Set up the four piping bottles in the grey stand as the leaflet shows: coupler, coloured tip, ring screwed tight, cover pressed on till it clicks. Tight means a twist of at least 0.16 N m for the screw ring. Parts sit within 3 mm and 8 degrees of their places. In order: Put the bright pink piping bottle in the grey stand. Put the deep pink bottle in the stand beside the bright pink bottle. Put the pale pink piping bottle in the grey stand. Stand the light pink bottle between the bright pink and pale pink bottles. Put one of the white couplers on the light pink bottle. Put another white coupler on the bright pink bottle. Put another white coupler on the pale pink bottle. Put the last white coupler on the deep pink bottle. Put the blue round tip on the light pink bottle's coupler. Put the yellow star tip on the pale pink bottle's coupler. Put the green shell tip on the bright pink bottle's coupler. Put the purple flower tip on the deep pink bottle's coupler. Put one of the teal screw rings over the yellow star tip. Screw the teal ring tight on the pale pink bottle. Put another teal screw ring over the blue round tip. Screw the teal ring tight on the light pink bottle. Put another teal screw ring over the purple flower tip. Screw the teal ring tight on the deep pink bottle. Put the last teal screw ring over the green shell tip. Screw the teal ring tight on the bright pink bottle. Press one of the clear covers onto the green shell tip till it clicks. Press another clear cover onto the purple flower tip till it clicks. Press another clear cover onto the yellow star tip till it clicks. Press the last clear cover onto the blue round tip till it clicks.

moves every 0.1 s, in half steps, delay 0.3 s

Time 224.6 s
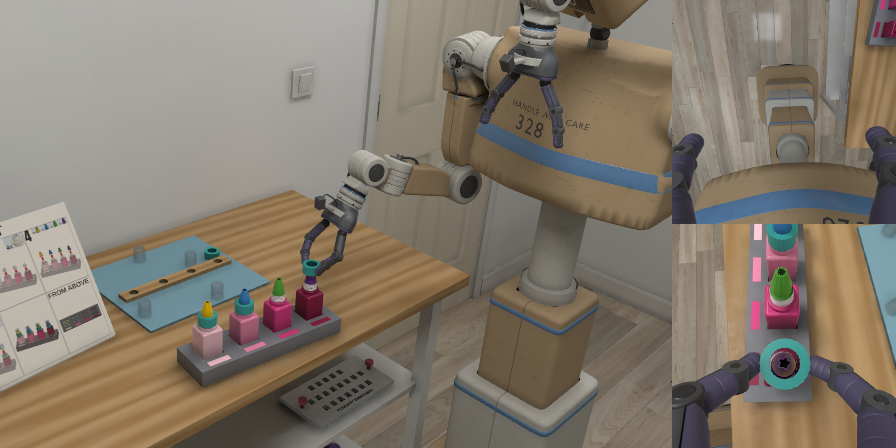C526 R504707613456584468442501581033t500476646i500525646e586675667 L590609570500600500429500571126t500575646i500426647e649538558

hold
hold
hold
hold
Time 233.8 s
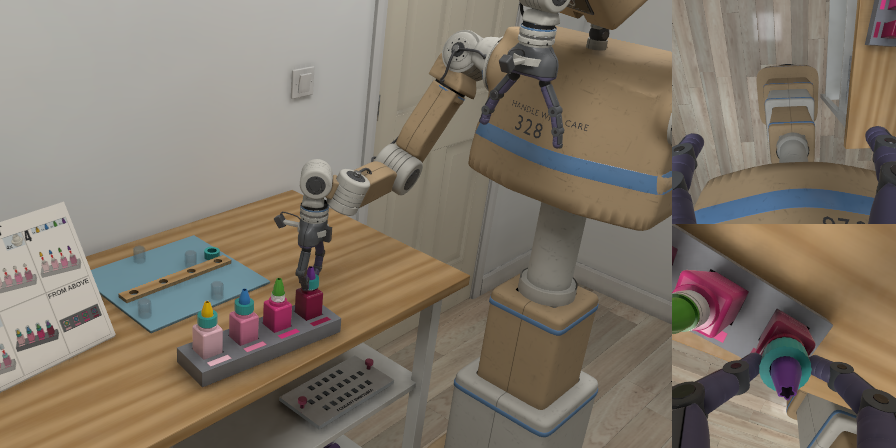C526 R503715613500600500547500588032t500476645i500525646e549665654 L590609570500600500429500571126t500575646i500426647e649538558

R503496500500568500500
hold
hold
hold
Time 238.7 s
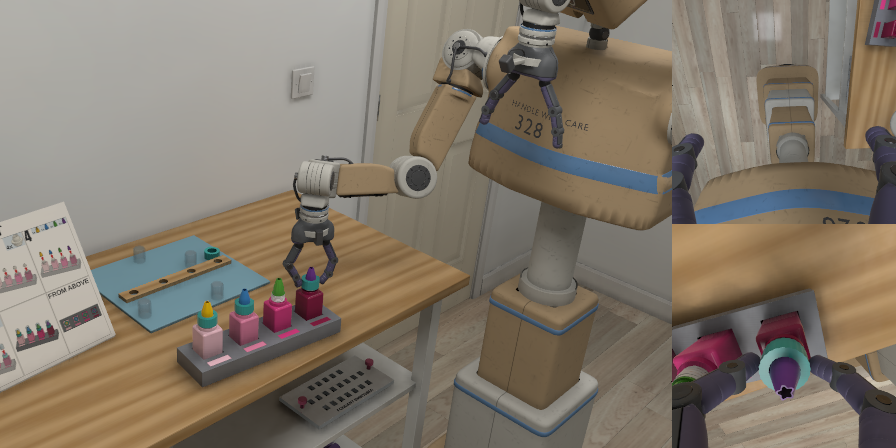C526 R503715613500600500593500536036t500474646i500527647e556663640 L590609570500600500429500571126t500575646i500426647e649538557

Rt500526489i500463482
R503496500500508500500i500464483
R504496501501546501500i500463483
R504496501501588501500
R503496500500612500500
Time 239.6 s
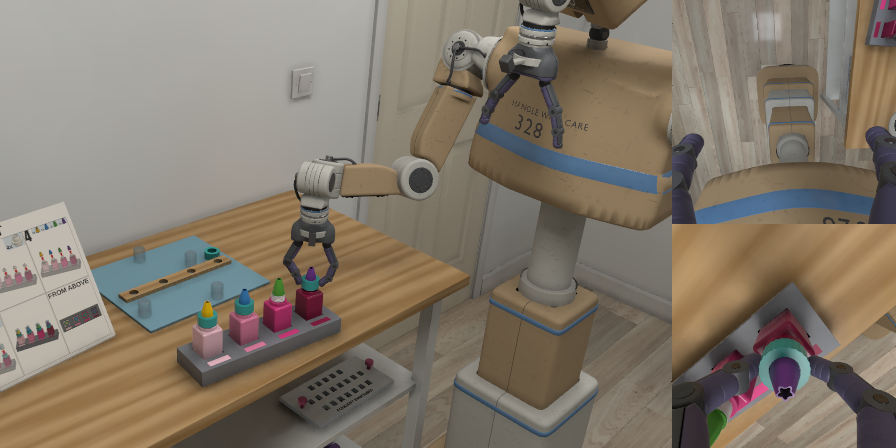C526 R503716613500600500599500485031t500476645i500524646e557665643 L590609570500600500429500571126t500575646i500426647e649538557

R503496500501618501500
R503496500501616501500
R503496503500614500500
R503496503499616501500
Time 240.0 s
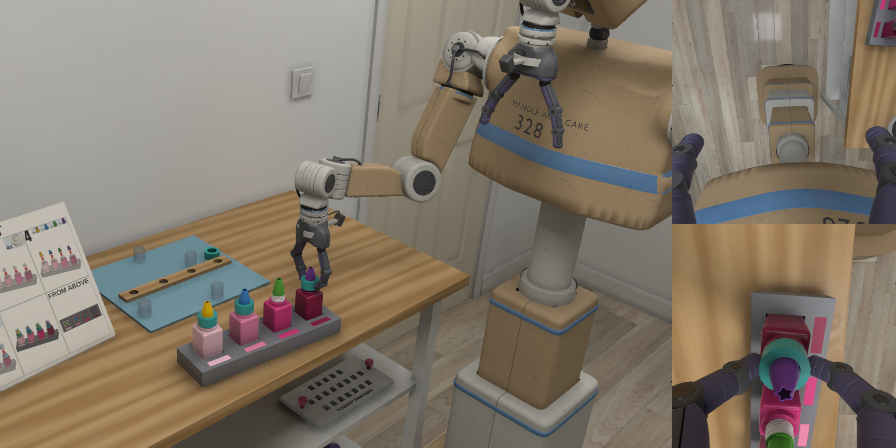C526 R503716613501600500557500418031t500476645i500524646e559667646 L590609570500600500429500571126t500575646i500426647e649538557

R503496500499618501500
R503496500500618500500
R503496500500616500500
R503496500501614501500
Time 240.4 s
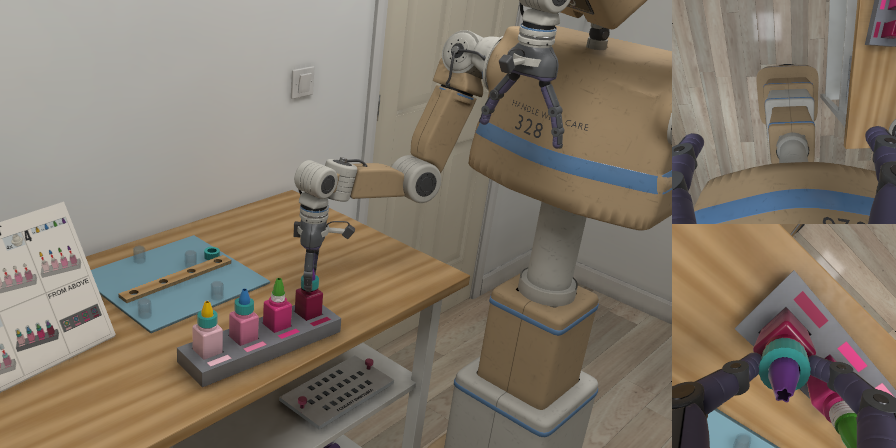C526 R503716613500600500478500402031t500476645i500524646e559668649 L590609570500600500429500571126t500575646i500426647e649538557

R503496503501616501500
R503496503500618500500
R503496500499616501500
R503498500499614501500
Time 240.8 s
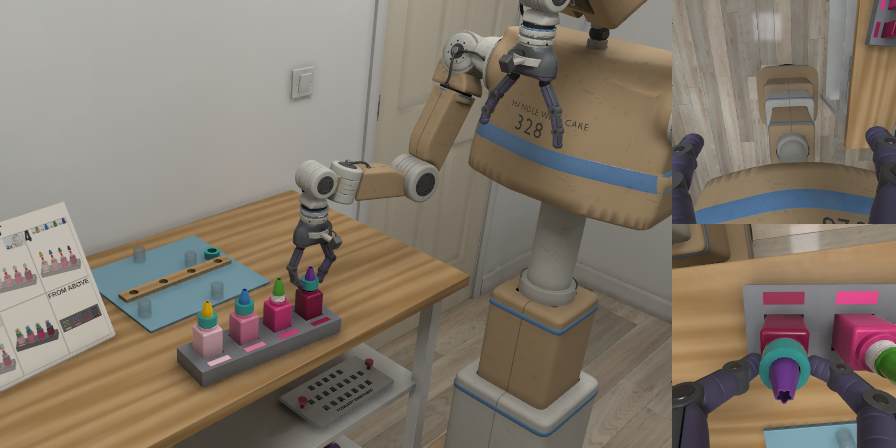C526 R503716613500600500414500450031t500476645i500524646e558668652 L590609570500600500429500571126t500575646i500426647e649538557

R503498500501618501500
R501496501501616501500
R503496500500616500500
R504496501500616500500
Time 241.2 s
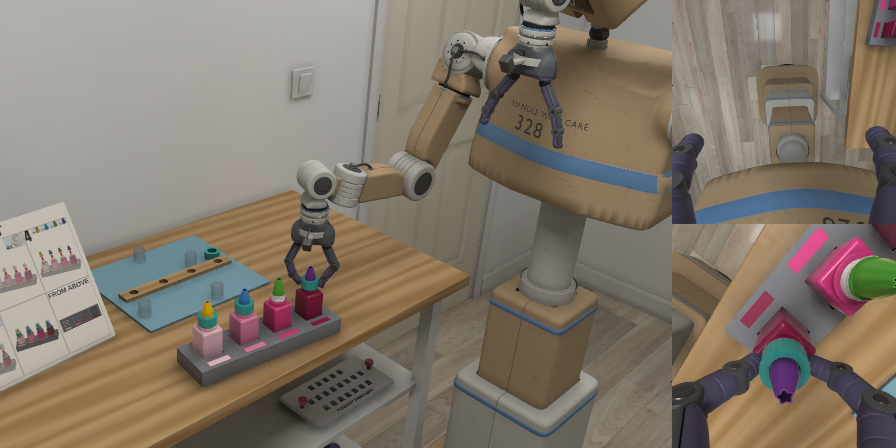C526 R503716613500600499404500530031t500476645i500524646e556668653 L590609570500600500429500571126t500575646i500426647e649538557

R503496503501618501500
R503496500501616501500
R503498500501616501500
R503496500500616500500
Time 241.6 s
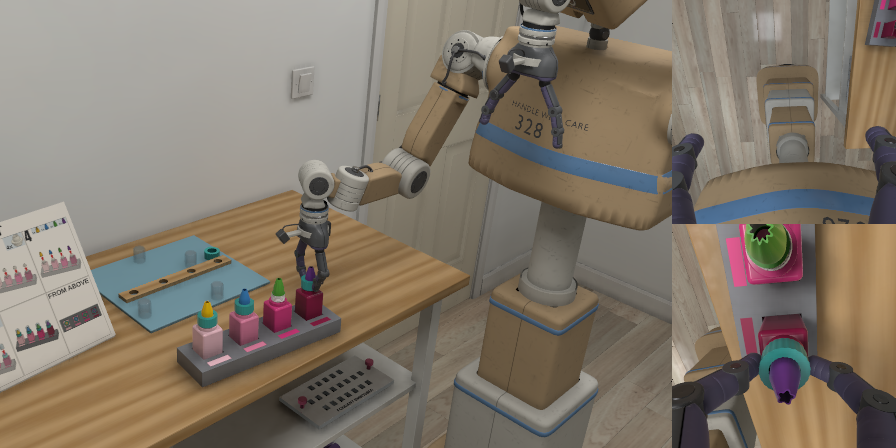C526 R503716613500600500457501590031t500476645i500524646e553667654 L590609570500600500429500571126t500575646i500426647e649538557

R503496503500612500500
R503496503500592500500
R503496500501570501500
R503496500503560500500e497496492
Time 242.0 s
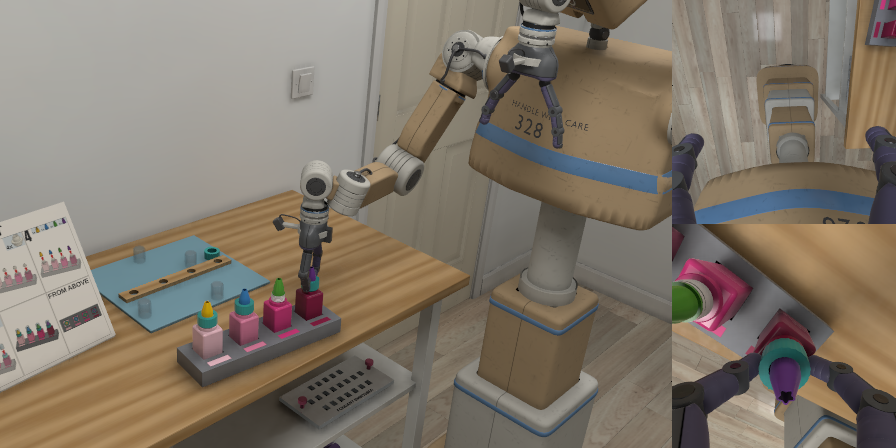C526 R503716613500600500538500593031t500476645i500524646e550665653 L590609570500600500429500571126t500575646i500426647e649538557

R503496500501556499500
R504496501500556500500
R504496501499556501500
R504496501500556500500e498496493
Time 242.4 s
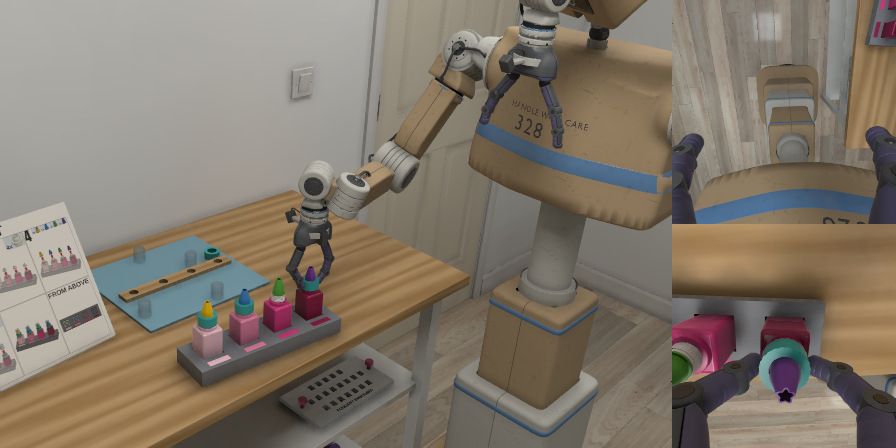C526 R503716613500600500581500558031t500476645i500524646e547663653 L590609570500600500429500571126t500575646i500426647e649538557

R503496500500554500500
R504496501500484500500e500498494
hold
hold
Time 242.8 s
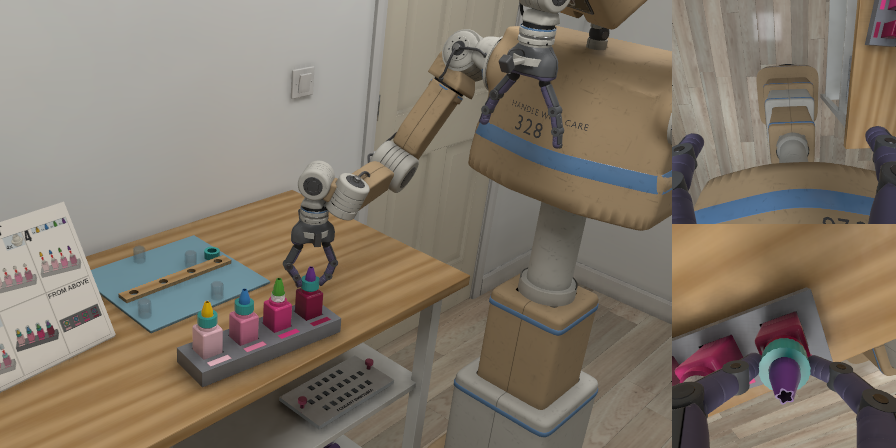C526 R503716613500600500597500523031t500476645i500524646e547663652 L590609570500600500429500571126t500575646i500426647e649538557

hold
hold
R503496500500502500500t500516495i500477492
R503496500500504500500t500503499i500496499
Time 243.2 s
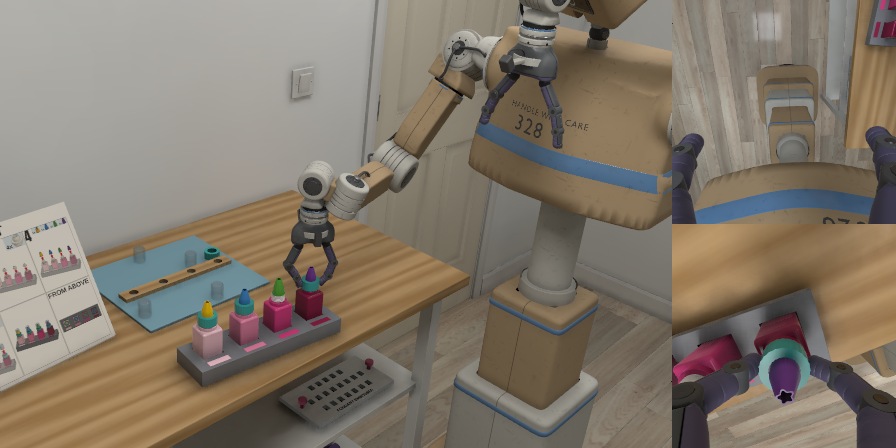C526 R503716613500600500596500529031t500476645i500524646e547663652 L590609570500600500429500571126t500575646i500426647e649538557

R504496501499506501500t500498500i500501500
R504496501500500503500t500496500i500503500e507506501
R504496501501460501500t500493500i500507500
R503494500500418503500t500492500i500508500
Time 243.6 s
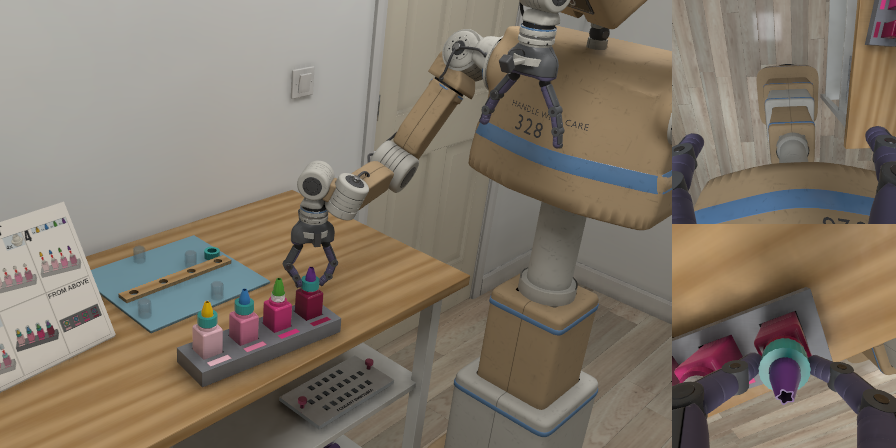C526 R503716613500600500596500527034t500475646i500525646e547663652 L590609570500600500429500571126t500575646i500426647e649538557

R506490500495396514500t500495500i500505500
R507484501490390526500
R510480504490390534500
R507478504493394540500
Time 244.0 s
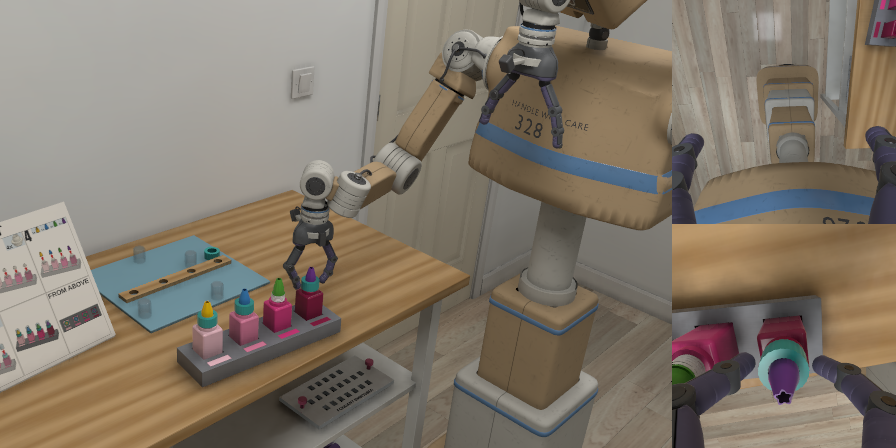C526 R503716613498600499581502559048t500467646i500532646e549664653 L590609570500600500429500571126t500575646i500426647e649538557

R509480502499396545500
R507480501504396549500
R507482501511396553500
R506480503514408553500
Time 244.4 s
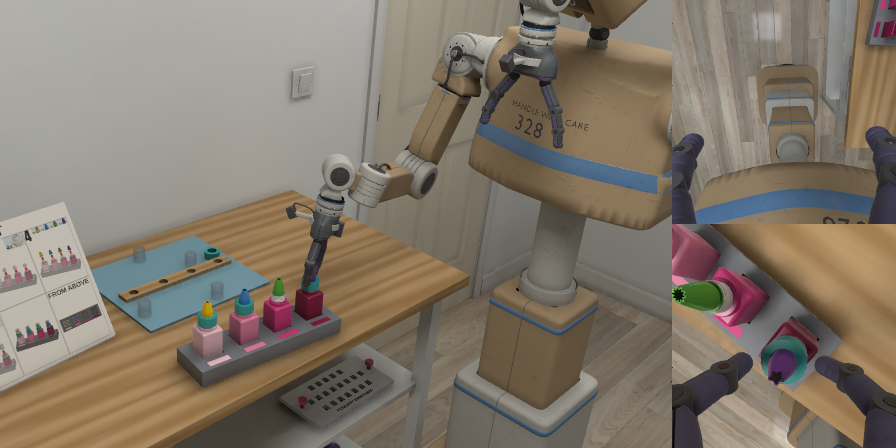C526 R504712613479597485514518597050t500467645i500533646e560671662 L590609570500600500429500571126t500575646i500426647e649538557

R504466504510442536500
R499454507
R481462523502508504500
R465476541499524501500
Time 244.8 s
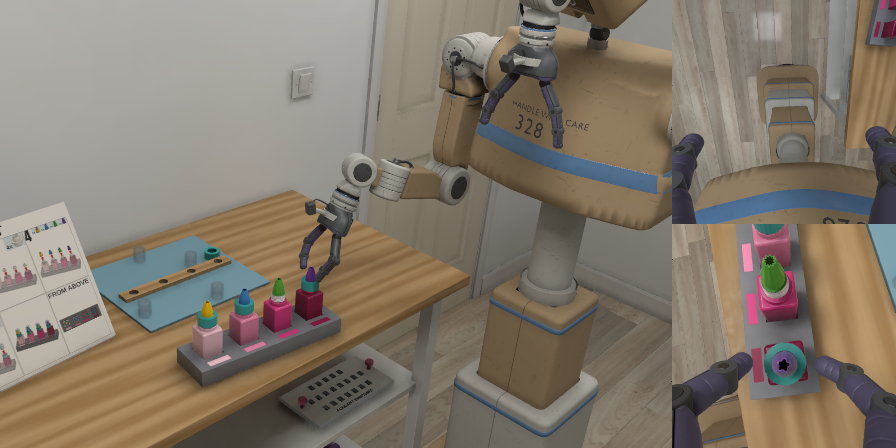C526 R504708613461588471445503583050t500467645i500533646e579675664 L590609570500600500429500571126t500575646i500426647e649538557

R449492559499532501500
R441502568499536501500
R437508572500540503500
R434510575500540503500
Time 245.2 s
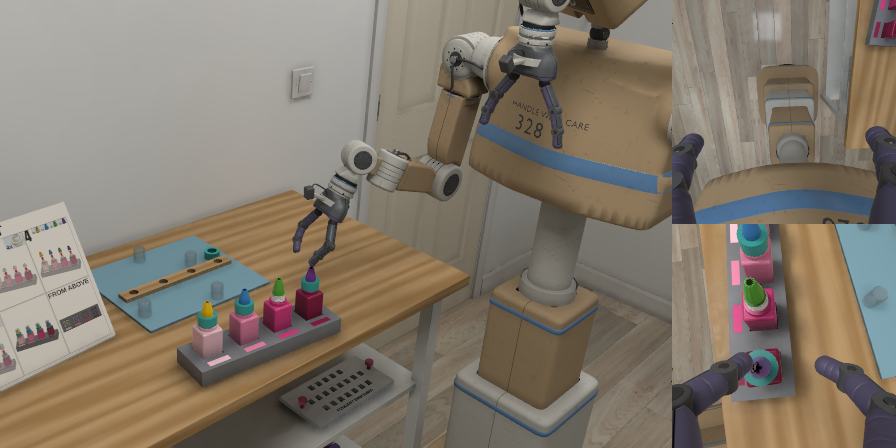C526 R499702619456586474450501587050t500467645i500533646e575675670 L590609570500600500429500571126t500575646i500426647e649538557

R433510577500540503500
R433510577501540501500
R433508577501540501500
R434508575500540503500
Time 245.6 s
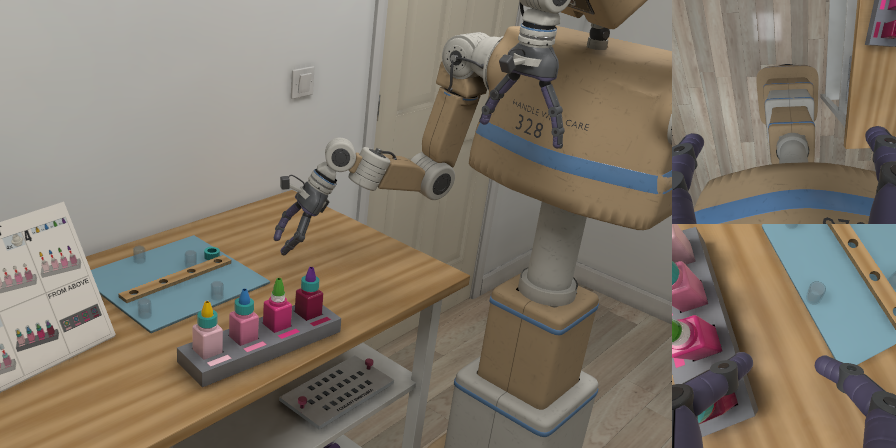C526 R485704635450586486475501597050t500467645i500533646e571674670 L590609570500600500429500571126t500575646i500426647e649538557

R434510575500540503500e453486495
R435508574502540504500
R434508575503540503500
R434508575503540503500
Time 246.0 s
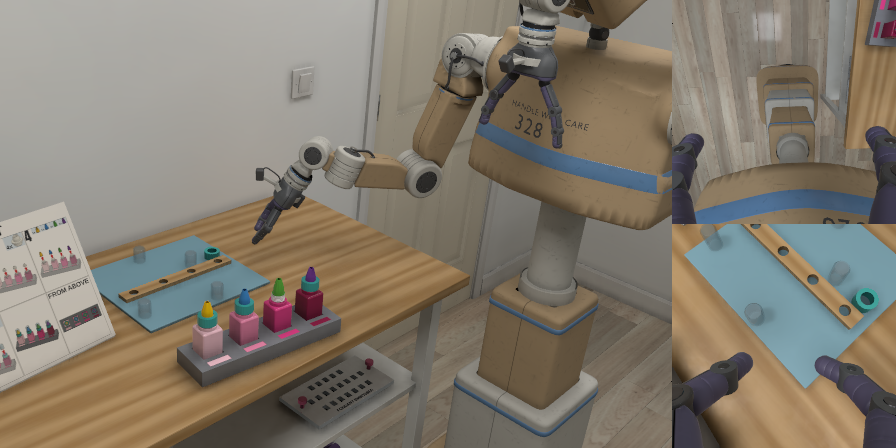C526 R470707651448585501503501600050t500467645i500533646e563672668 L590609570500600500429500571126t500575646i500426647e649538557

R434508575500540503500
R435506574500538503500
R439506566503534503500
R447504560503532503500
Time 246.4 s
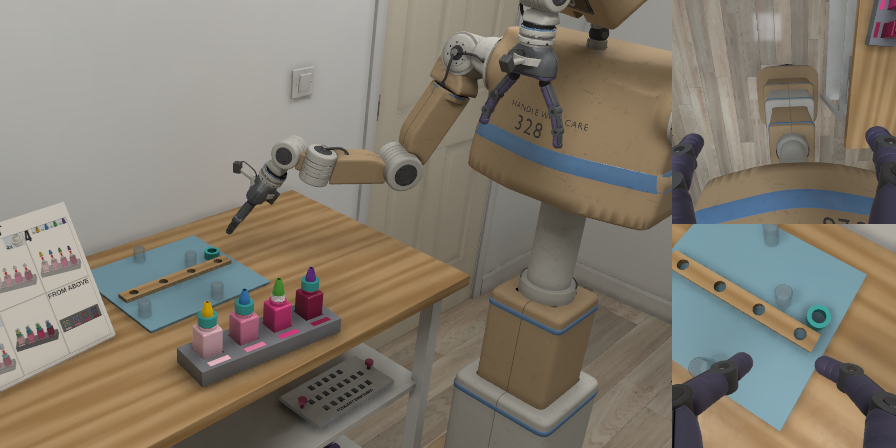C526 R456710666450585516531500595050t500467645i500533646e552668666 L590609570500600500429500571126t500575646i500426647e649538557

R462502544500524503500
R476500529500516503500
R489498515501508501500
R500494506
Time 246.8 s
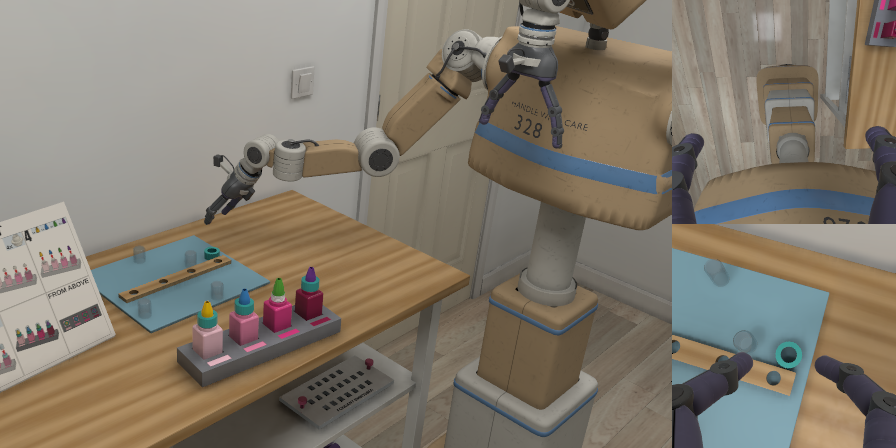C526 R444712680454584528553500585050t500467645i500533646e538659664 L590609570500600500429500571126t500575646i500426647e649538557

hold
hold
hold
hold
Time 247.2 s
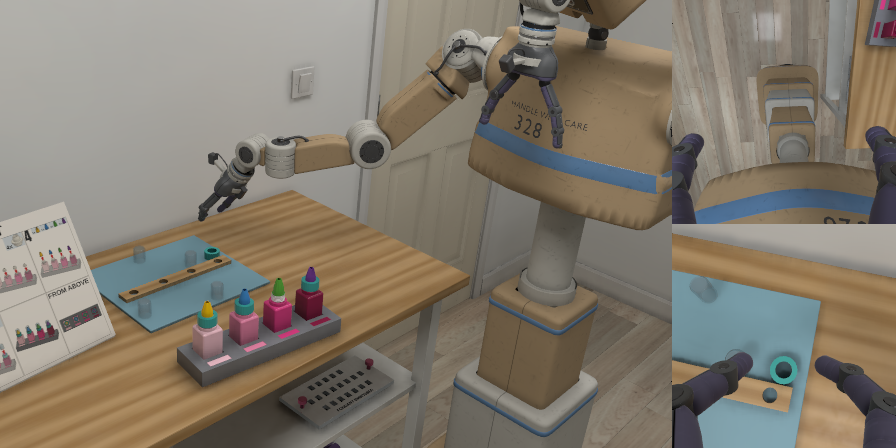C526 R441712683455584531557500582050t500467645i500533646e533654663 L590609570500600500429500571126t500575646i500426647e650538557

R503500500 L504502501
R503512500e491504486 L506514500e496516504
R503528500e489518476 L506530500e496534504
R504544498e487528472 L504546498e496548502
R504550501e486526477 L503554500e494550497
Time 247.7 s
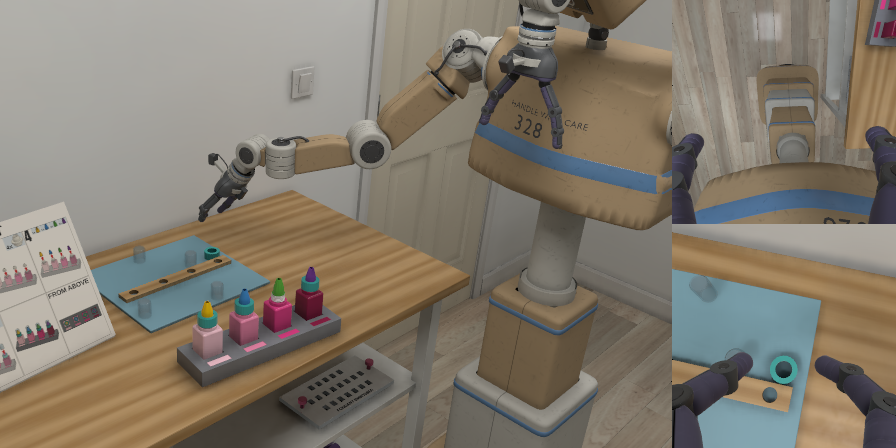C526 R441713683455584531557500582050t500467645i500533646e533654663 L590610570500600500429500571126t500575646i500426647e649538557

R506546500e488528481 L504552501e496546499
R504538498e489528485 L504542501e497544503
R506538500e490530488 L506540500e496544504
R504534501e488526486 L506536500e497544506
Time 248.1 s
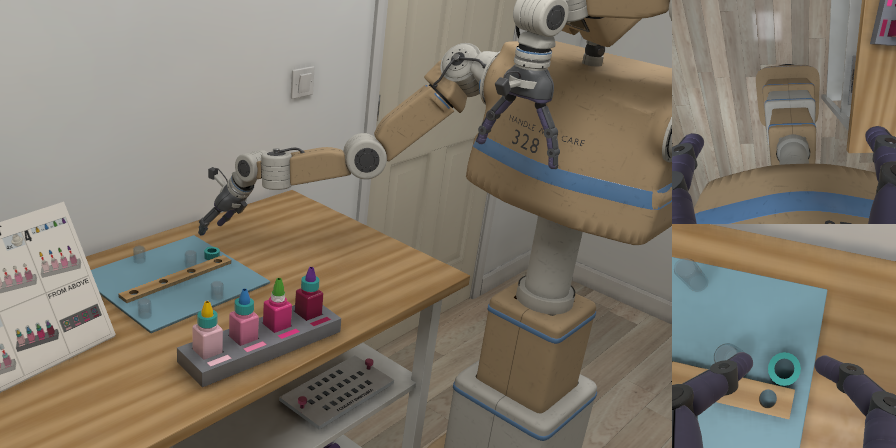C526 R441723683455584531557500582050t500467645i500533646e531660659 L590620570501600500429500571126t500575646i500426647e649547557

R504524501e489524485 L506526500e501540511
R503508500e490510488 L504512501e501524511
Re493496493
hold
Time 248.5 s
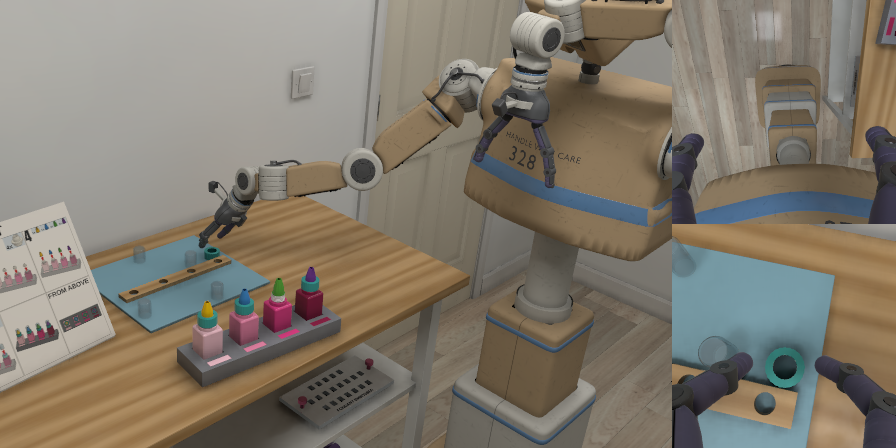C526 R441732683455584531557500582050t500467645i500533646e530666656 L590628570500600500429500571126t500575646i500426647e650555557

hold
hold
R506514500
R507530501
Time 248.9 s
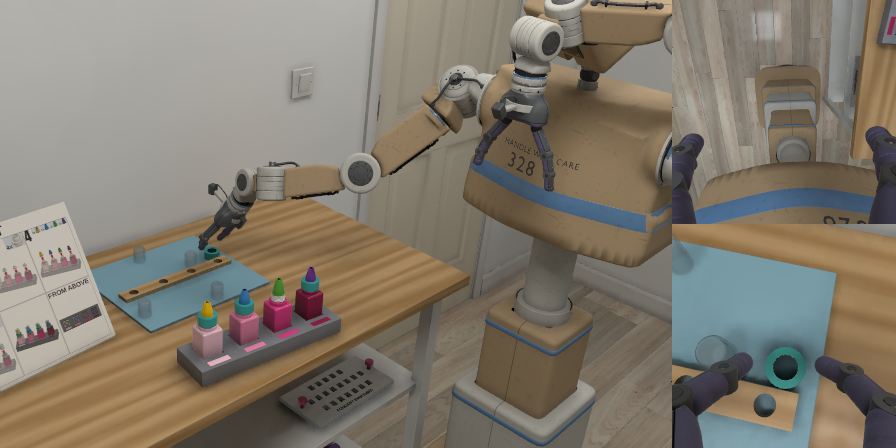C526 R441732683455584531557500582050t500467645i500533646e529668654 L590629570500600500429500571126t500575646i500426647e650558558

R507536501
R507528501
R506514500
hold
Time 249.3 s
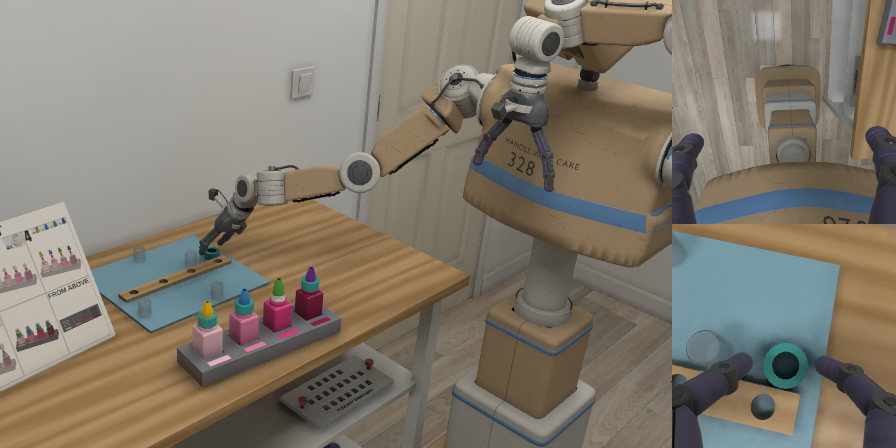C526 R442737683455584531557500582050t500467645i500533646e529668654 L590629570500600500429500571126t500575646i500426647e650558558

hold
hold
hold
hold
R507494501
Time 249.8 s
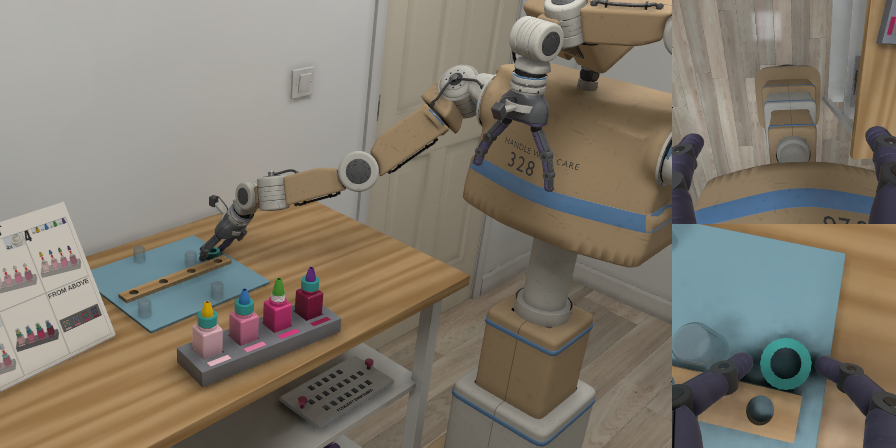C526 R442740683455584531557500582050t500467645i500533646e528668655 L590629570500600500429500571126t500575646i500426647e650558558

hold
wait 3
Re504508517
Re510518528
Re513522533
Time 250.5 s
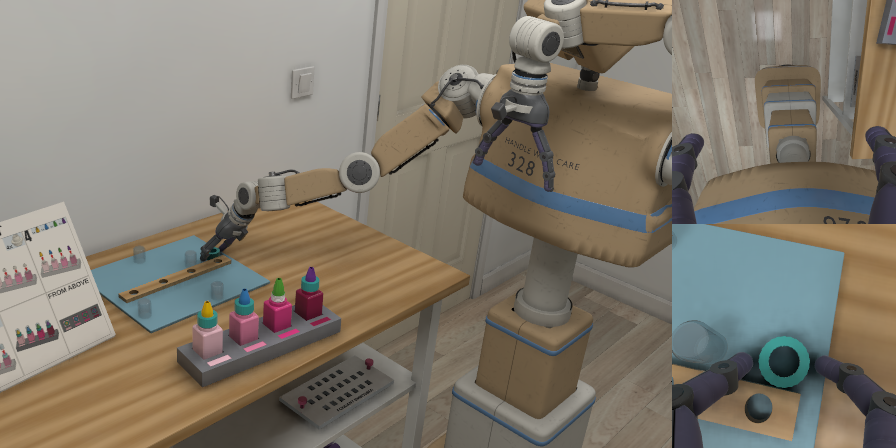C526 R442740683455584531557500582050t500467645i500533646e529669655 L590629570500600500429500571126t500575646i500426647e650558558

Re511520535
Re510518539
Re509514541
Rt500504500i500496500e506510538
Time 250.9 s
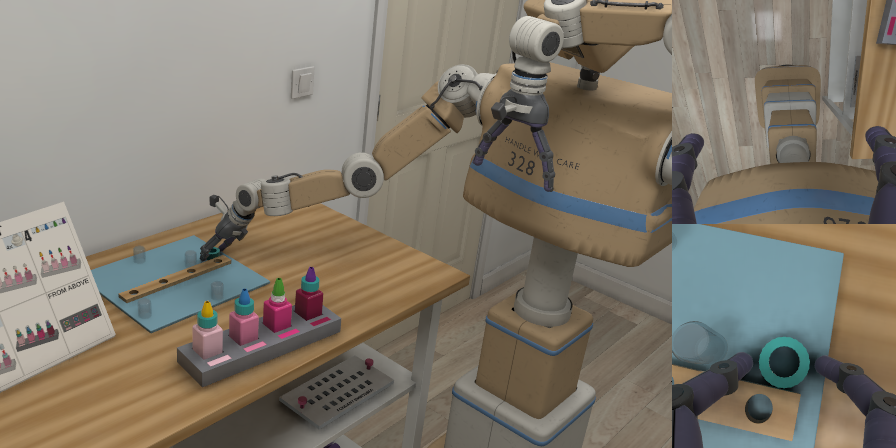C526 R442740683455584531557500582050t500467645i500533646e531672659 L590629570500600500429500571126t500575646i500426647e650558558

hold
Rt500504500i500496500
Rt500504500i500496500 L504498498
R503494500t500504500i500496500
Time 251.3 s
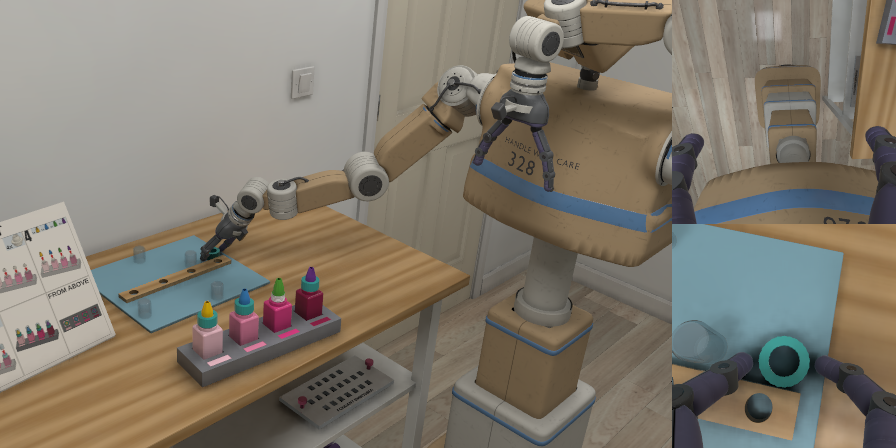C526 R442740683455584532557500582049t500467646i500532646e534675667 L590629570500600500429500571126t500575646i500426647e650558558

Rt500504500i500496500
Rt500504500i500496500
Rt500499500i500500501
Rt500502500i500495499
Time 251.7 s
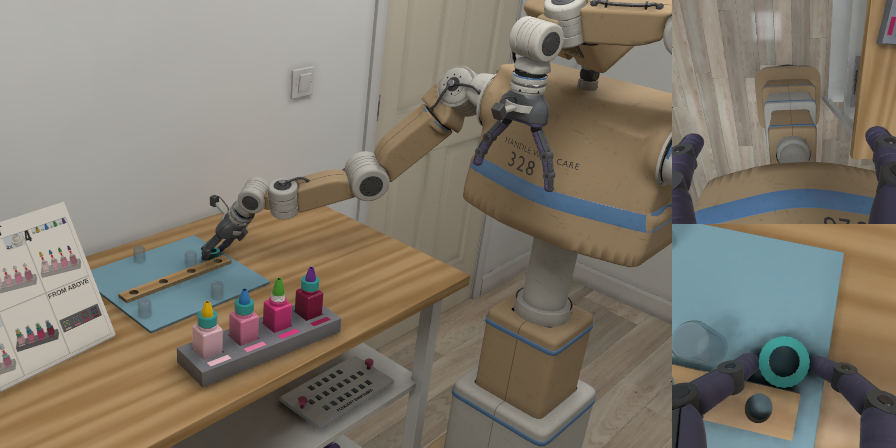C526 R442740683455584531557500582038t500473646i500527646e534676668 L590629570500600500429500571126t500575646i500426647e650558558

Rt500506498i500490497
Rt500509498i500487496
R503492500
R504486501t500509498i500488497
R506468500
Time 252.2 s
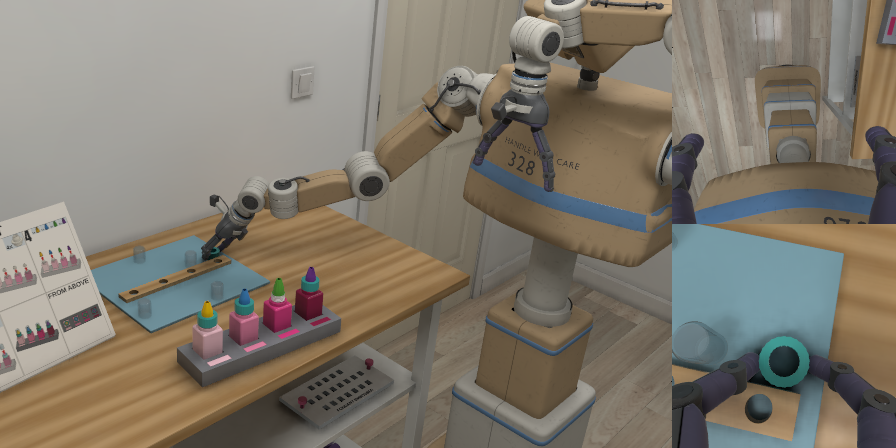C526 R442740683455584531557500582034t500474646i500525646e534676668 L590629570500600500429500571126t500575646i500426647e650558558

R510452492500498500500
R524446471500488500500e525520517
R540450447500476500500e541532524
R555458431501466499500
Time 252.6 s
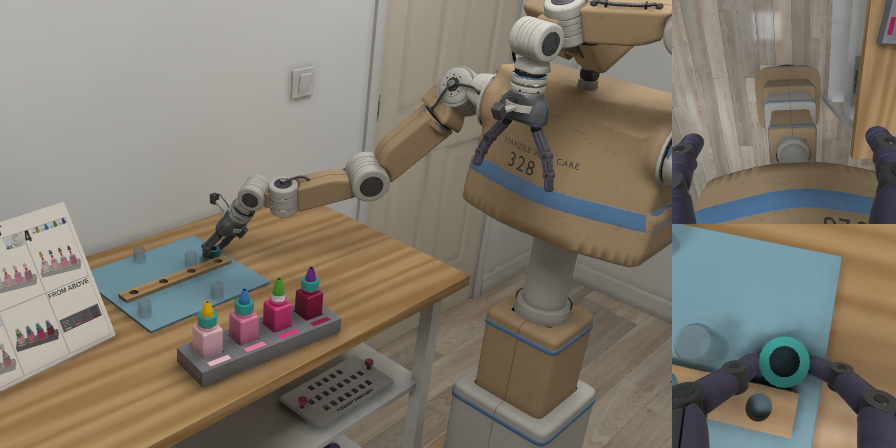C526 R442737683455584531557500582033t500475646i500525646e535676669 L590629570500600500429500571126t500575646i500426647e650558558

R560462422501462499500
R561464418500460500500
R561466418499462499500
R561466418499462499500
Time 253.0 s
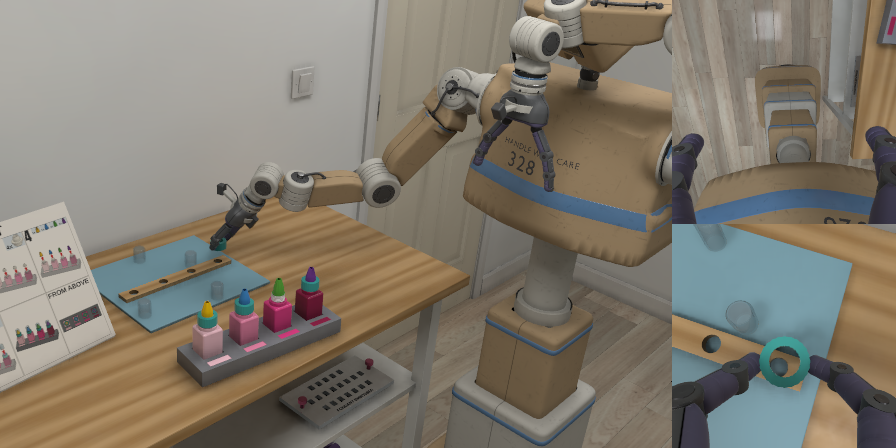C526 R449728674451584524544500590033t500475646i500525646e543682673 L590629570500600500429500571126t500575646i500426647e650558558

R563464414500460500500
R561464415500460500500
R561464415500460500500
R561464415499460499500
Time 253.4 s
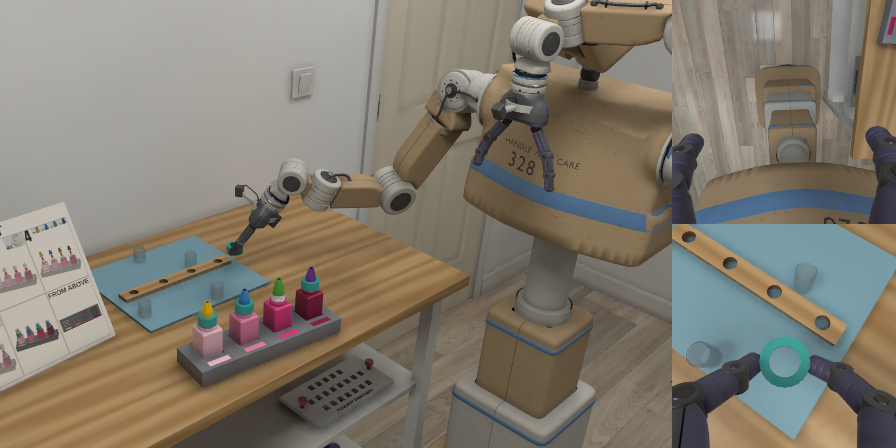C526 R461721656446584510518500598033t500476646i500525646e552687676 L590629570500600500429500571126t500575646i500426647e650558558

R561464415499460499500
R560464417500460500500
R560462417500460500500e517508464
R559464418500460500500e516508455
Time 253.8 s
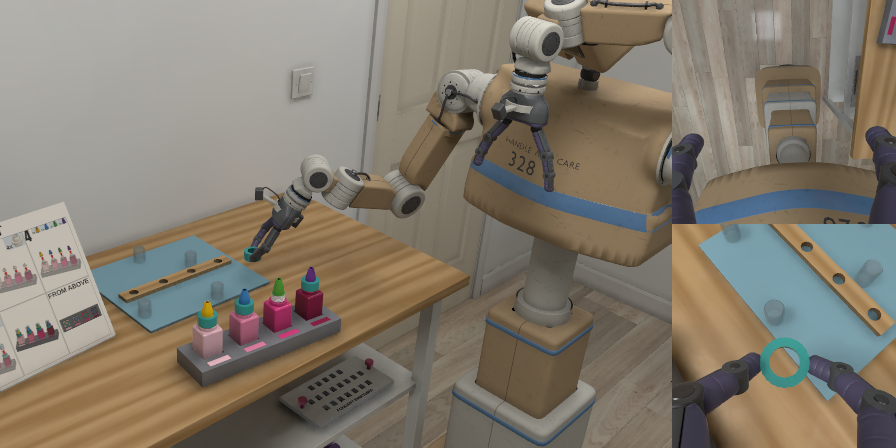C526 R473714639445584495491500600033t500476646i500525646e557690676 L590629570500600500429500571126t500575646i500426647e650558558

R560464417499460499500e516506450
R556466424499464499500e512502451
R548470436500470500500e509500454
R537478450500476500500e507500463
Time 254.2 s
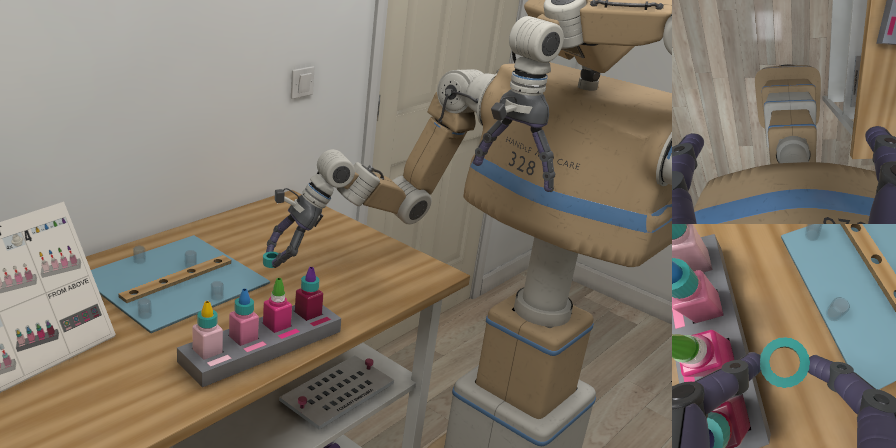C526 R484707622449584480464500593033t500476646i500525646e560691670 L590629570500600500429500571126t500575646i500426647e650558558

R525484466500484500500
R516490482499492499500
hold
R503496500
